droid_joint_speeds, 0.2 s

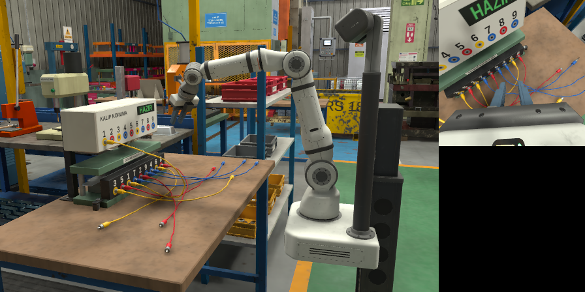R joints -4 9 92 -24 55 47, 630 -30 1142, 45 -29 -84, -55 -84 0, 26. Torso joints 402. Base. Camera 54 1419 1381, 26 -94 -22, -96 -26 -1

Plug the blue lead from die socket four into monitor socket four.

[0.37, -0.26, 0.32, -0.04, -0.04, 0.11, 0.77, 0.000, 0.000, 0.000, 0.00]
